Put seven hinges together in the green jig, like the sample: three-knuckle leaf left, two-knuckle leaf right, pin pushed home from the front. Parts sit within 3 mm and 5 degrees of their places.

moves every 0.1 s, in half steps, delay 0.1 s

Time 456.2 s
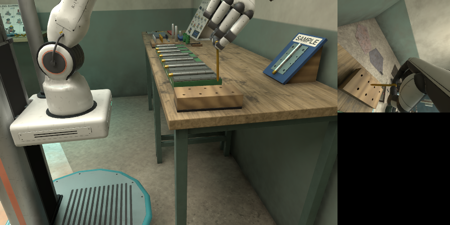C525 R530529415450586501500501400000t524551654i526579656m509564589r485561580l469560572e455462445

R461502562503496446500
R454506575505498448500
R447510589505498450500
R443512597503498454500
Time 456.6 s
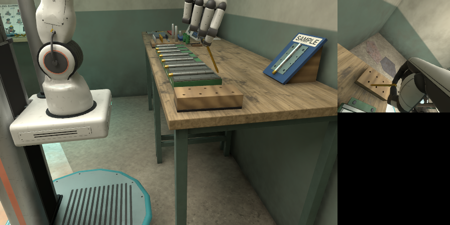C525 R522531431490599502503502400000t524551654i526579656m509564589r485561580l469560572e418452445

R445512597504498460500
R447514597504498466500
R450516599504498470500
R452516599505498474500
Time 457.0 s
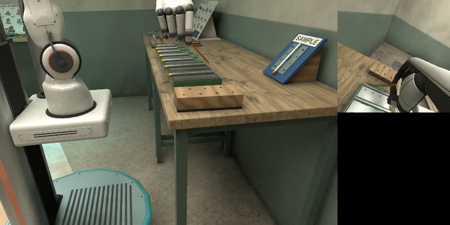C525 R512534452520598503506502400000t524551654i526579656m509564589r485561580l469560572e401453438

R451516597505498478500
R451516597503498480500
R453516597503498482500
R453518597505498484500
